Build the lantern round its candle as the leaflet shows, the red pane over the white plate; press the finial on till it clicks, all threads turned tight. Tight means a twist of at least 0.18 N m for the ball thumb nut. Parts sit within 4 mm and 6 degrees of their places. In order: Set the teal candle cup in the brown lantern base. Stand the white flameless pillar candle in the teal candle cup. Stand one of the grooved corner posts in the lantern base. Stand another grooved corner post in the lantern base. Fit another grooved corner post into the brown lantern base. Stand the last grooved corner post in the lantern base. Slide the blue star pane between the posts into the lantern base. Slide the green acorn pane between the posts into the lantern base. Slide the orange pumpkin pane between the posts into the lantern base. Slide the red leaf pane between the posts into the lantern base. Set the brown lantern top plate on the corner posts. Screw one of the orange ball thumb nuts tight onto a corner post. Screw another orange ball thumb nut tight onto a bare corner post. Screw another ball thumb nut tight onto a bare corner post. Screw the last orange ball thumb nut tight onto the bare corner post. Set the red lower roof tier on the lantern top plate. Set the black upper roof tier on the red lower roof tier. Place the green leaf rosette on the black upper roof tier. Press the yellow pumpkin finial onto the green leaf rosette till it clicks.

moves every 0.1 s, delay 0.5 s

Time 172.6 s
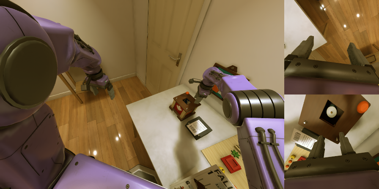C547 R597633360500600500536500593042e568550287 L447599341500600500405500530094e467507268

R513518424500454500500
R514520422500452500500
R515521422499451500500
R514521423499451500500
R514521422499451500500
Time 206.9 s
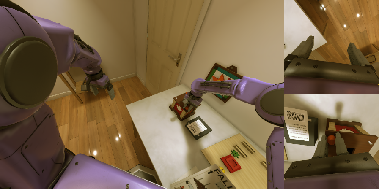C547 R580643349500600500433500574024e579539280 L447599341500600500405500530094e467507268

R500499501500502500500
hold
hold
hold
R501500500500515499500
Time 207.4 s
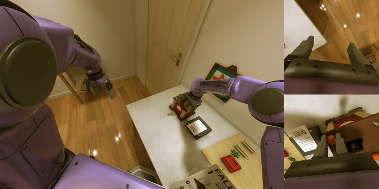C547 R580642349500600500474500597025e574538280 L447598341500600500405500530094e467507268

R501499500500529499500
R501499500500541500500
R500499500500541500500
R499499500500530500500
hold
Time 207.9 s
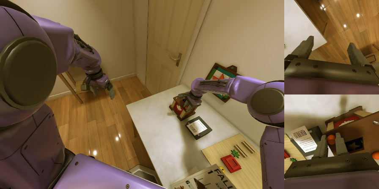C547 R580642349500600500476500597025e574539281 L447598341500600500405500530094e467507268

hold
hold
hold
R501500500500515500500
R501500500500530500500
